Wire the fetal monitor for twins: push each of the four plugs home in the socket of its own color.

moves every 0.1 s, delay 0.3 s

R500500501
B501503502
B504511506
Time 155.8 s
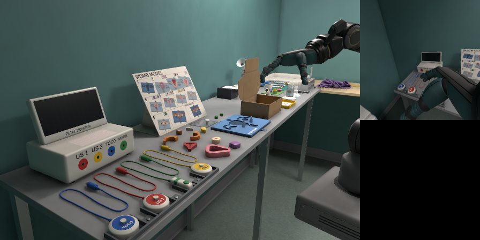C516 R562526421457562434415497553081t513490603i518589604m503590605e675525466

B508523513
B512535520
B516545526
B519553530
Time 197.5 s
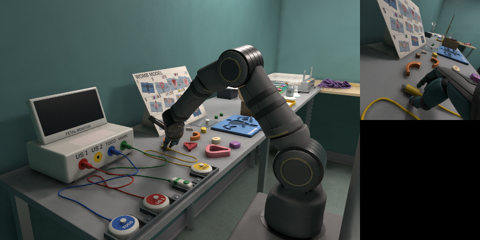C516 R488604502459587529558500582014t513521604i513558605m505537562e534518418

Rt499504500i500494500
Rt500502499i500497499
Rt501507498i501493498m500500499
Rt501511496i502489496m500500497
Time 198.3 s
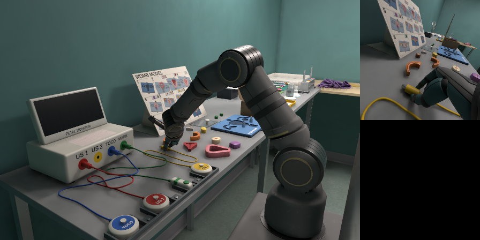C516 R488604502459587529558500582005t513526604i513551606m505537561e534518418

Rm500500497
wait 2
R500491501m500500498
R500480501
R500464500
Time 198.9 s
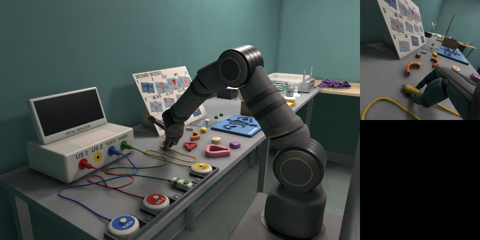C516 R488604502459587529558500582005t513527604i513551606m505537556e534518418

R498455497m500501498
R489456486
R479464473499499500500
R468478459
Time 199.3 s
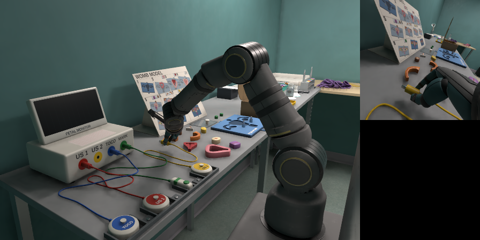C516 R487596502459586529558500582005t513527604i513550606m505537554e537515417

R463490451
R460498448
R459500447500499500500e488504492
R459500448
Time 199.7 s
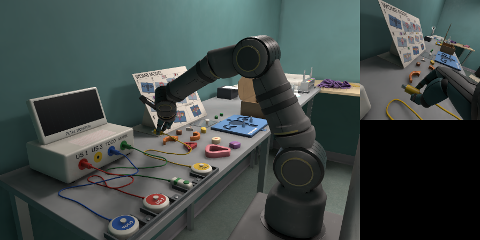C516 R480585491459587528557500582005t513527604i513551606m505538553e542512412

R460500448
R460500447
R460501448500499500500
R463507453
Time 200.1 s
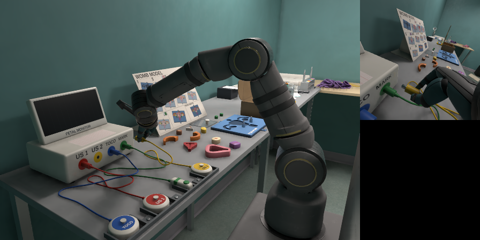C516 R465584473459587528556500583005t513527604i513551606m505538553e538513409

R467514462
R475523479
R481527495
R485522506
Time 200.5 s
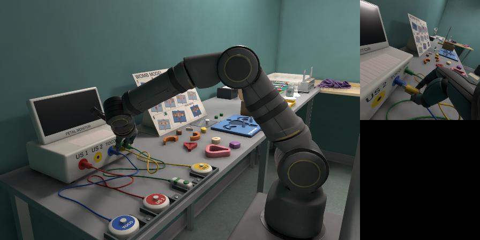C516 R451586455459587528556500583005t513527604i513551606m505538553e530516405

R487512510
R490503508
hold
R498499503
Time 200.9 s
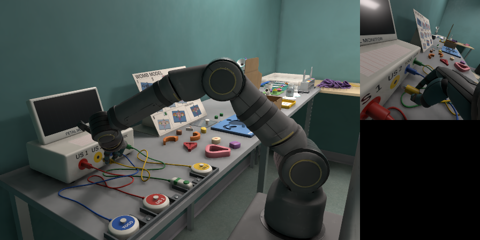C516 R444594452459587528556500583005t512527604i513551606m505538553e522523404

Rt503513496
hold
hold
hold
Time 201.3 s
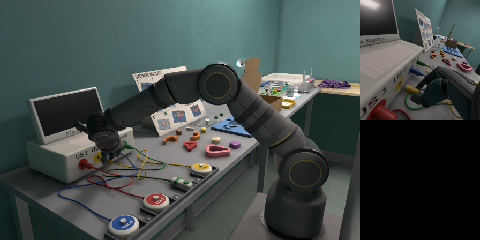C516 R442595453459587528556500583005t513527604i513551606m505538553e520525405

hold
hold
hold
hold
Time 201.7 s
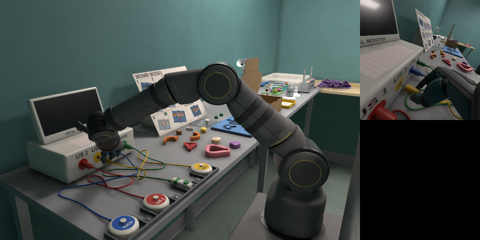C516 R442594454459587528556500583005t514527604i513551606m505538553e520525405

R499498502
R497497503
R495497504
R495499504
R497500503
R498500502
hold
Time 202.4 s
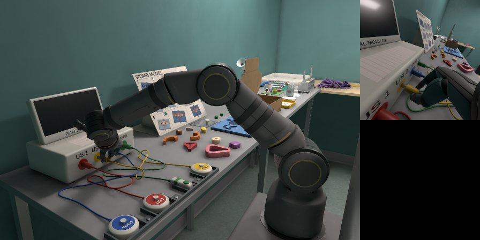C516 R441594454459587528556500583005t514527604i513551606m505538553e520526406

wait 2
R499500501t502521492i504479490m500500501
R498500502t504531485i507469482
R497500502t504534483i507467480
R496500502t505534482
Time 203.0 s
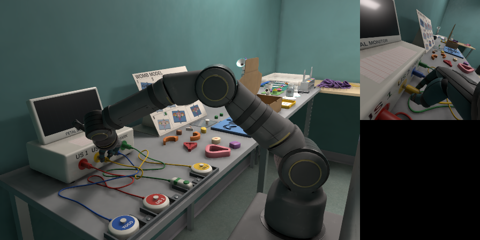C516 R440594455459587528556500583005t513527604i513551606m505538553e519527406

R495500502m500500499
R495500503
hold
R497501502
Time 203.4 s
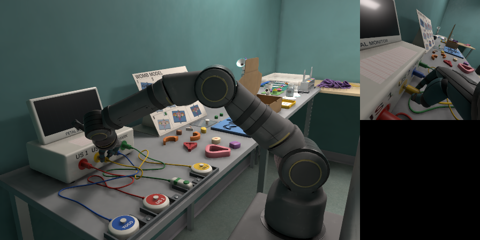C516 R440594455459587528556500583004t512528604i513550605m505538554e518527406

hold
hold
R496500502
R495500503
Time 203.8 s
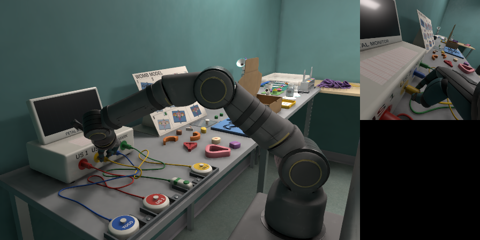C516 R439594456459587528556500583003t512528604i513550605m506538553e518528406

R494500503
R493501503
R492501503
R492502504
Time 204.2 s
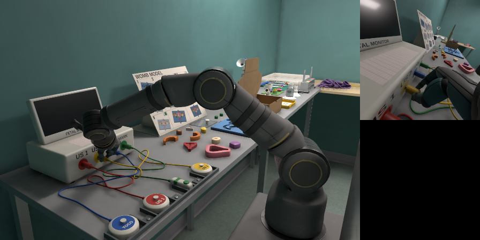C516 R439594456459587528556500583003t511528604i513550605m506538553e518528406

R492501503
Rt510532483
R493502502
hold
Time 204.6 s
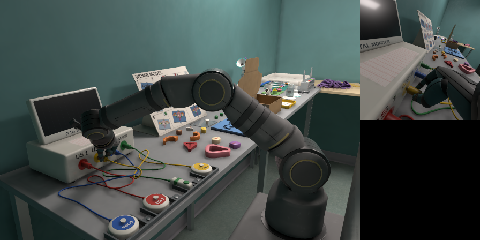C516 R438594456459587528556500583003t509529603i513551605m506538553e517529407

Rt509532483
hold
hold
R493501501
